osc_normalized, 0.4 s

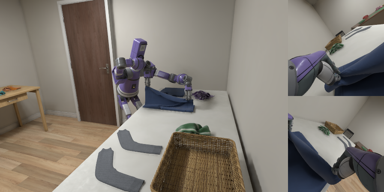R 447 -29 978, 8 -5 -100, 86 -50 9, 0, tips 14 44 123, 21 48 125, 5 50 127, -12 47 122. L 747 199 867, 25 -19 -95, -76 57 -31, 0, tips 16 -36 124, 22 -49 125, 3 -47 125, -12 -47 122. Base. Camera 1892 -884 1393, -84 46 -30, 49 87 -5

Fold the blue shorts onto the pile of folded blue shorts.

[-0.130, 0.153, -0.165, -0.071, -0.033, -0.024, 1.00, 0.000, 0.000, 0.000, 0.000, 0.000, 0.000, 0.000, 0.000, 0.000, 0.000, 0.000, 0.000, -0.015, 0.031, -0.049, -0.076, -0.043, -0.064, 1.00, 0.000, 0.000, 0.000, 0.000, 0.000, 0.000, 0.000, 0.000, 0.000, 0.000, 0.000, 0.000, 0.000, 0.000, 0.000]
